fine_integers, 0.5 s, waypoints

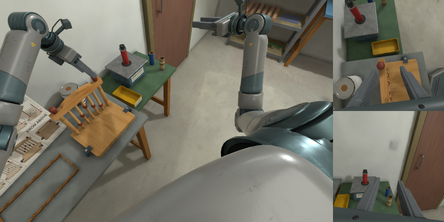R 651 -548 456, 94 16 -30, 17 -99 0, 44. L 761 -24 329, 16 -31 -94, -90 -43 -1, 60. Base. Camera 117 -41 806, 48 -30 -83, -53 -85 0
65083,-54834,45570,-24443,-2085,-17929,4449,76145,-2401,32920,24761,-15577,4473,5965,0,0,0

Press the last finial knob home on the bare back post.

65069,-54778,45595,-24459,-2078,-17921,4449,69375,214,35819,24725,-15572,4349,5965,-5,1,1
